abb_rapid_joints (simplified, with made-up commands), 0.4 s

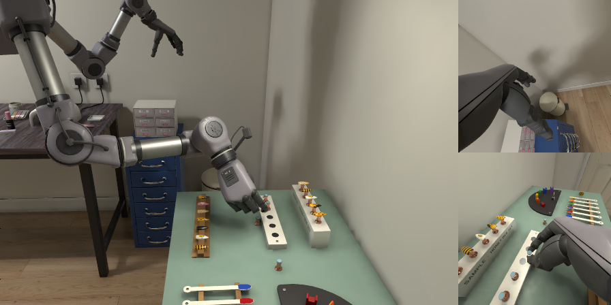R joints 0 27 86 -14 -72 130, 464 -573 859, 56 -10 -82, -35 -93 -13, 0, tips 14 36 124, 21 54 126, 5 44 68, -12 41 61, -27 39 55. L joints 32 17 117 -161 111 -172, 523 215 1116, 0 0 -100, -100 0 0, 96, tips 15 12 123, 26 -105 124, 5 -106 125, -16 -106 122, -40 -102 103. Torso joints 592. Base. Camera 35 -1140 1331, 46 78 -42, 87 -50 2
T_ROB_R: MoveAbsJ [0.5,27.2,85.6,-14.0,-72.4,130.2], v10, fine, tool0;
T_ROB_R: g_MoveTo 0.0;
T_ROB_R: Set_thumb [14.1,35.6,124.4];
T_ROB_R: Set_index [21.0,53.9,126.3];
T_ROB_R: Set_middle [5.0,43.7,68.4];
T_ROB_R: Set_ring [-11.5,41.1,60.9];
T_ROB_R: Set_little [-27.4,38.7,54.9];
T_ROB_L: MoveAbsJ [31.7,17.5,117.4,-161.4,110.8,-171.5], v10, fine, tool0;
T_ROB_L: g_MoveTo 96.0;
T_ROB_L: Set_thumb [15.0,12.0,123.1];
T_ROB_L: Set_index [25.9,-105.4,124.4];
T_ROB_L: Set_middle [5.0,-106.2,125.3];
T_ROB_L: Set_ring [-16.1,-106.4,121.7];
T_ROB_L: Set_little [-39.7,-102.0,103.2];
Set_torso [592.3];
Set_base [0.0,0.0,0.0];

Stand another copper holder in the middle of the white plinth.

T_ROB_R: MoveAbsJ [1.5,26.1,84.3,-15.4,-71.8,130.5], v20, fine, tool0;
T_ROB_R: Set_thumb [15.5,40.9,123.1];
T_ROB_R: Set_index [20.0,47.9,124.2];
T_ROB_R: Set_middle [5.0,43.7,68.3];
T_ROB_R: Set_ring [-11.4,41.1,60.8];
T_ROB_R: Set_little [-27.1,38.8,54.8];
T_ROB_L: MoveAbsJ [31.7,17.5,117.4,-161.3,110.8,-171.5], v10, fine, tool0;
Set_base [0.0,-0.1,0.0];
